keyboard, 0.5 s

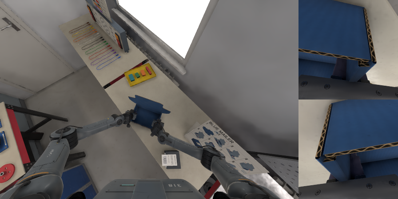R 88 940 148, 16 89 43, -94 0 35, 13. L -143 939 231, 16 88 44, -94 0 35, 13. Base. Head 0 69. Camera 966, 0 93 36, 100 0 0

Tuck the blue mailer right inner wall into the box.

R> d30 f1 s48 e7 x6 L> d43 s21 e7 x13
